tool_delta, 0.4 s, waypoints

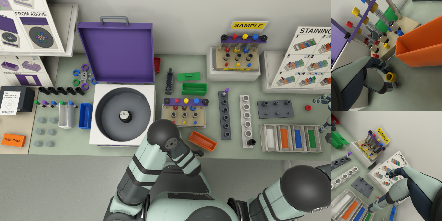R 502 683 158, 0 100 0, 4 0 100, 81, tips 13 -11 103, 20 89 104, 5 90 105, -9 34 56. L 51 1022 119, 0 100 -1, 25 -1 -97, 33, tips 12 -16 104, 20 -60 105, 5 -62 105, -9 -35 49. Base. Camera 1036, 0 97 25, 100 0 0

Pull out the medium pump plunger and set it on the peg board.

R500500500500500500500t500500500i500500500m500500500r500500500 L500500497500500500503t500501500i500497501m500498501r500501506 B500500500
